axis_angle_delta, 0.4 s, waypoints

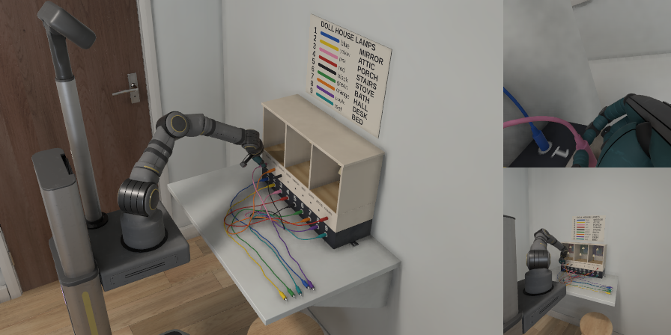R 618 218 100, 51 -19 -84, 9 98 -16, 2, tips 15 28 90, 16 48 92, 6 38 52. Base. Camera -234 -1272 1189, 40 74 -54, 88 -47 0

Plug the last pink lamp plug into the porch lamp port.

position: 0.3 0.0 0.0; rotation: 0.43 -0.79 -0.44 0.2; gripper: 0.0; thumb: 0.2 1.3 -0.7; index: 0.2 -1.3 -0.9; middle: 0.0 0.0 0.1
base: 0.0 0.0 0.0
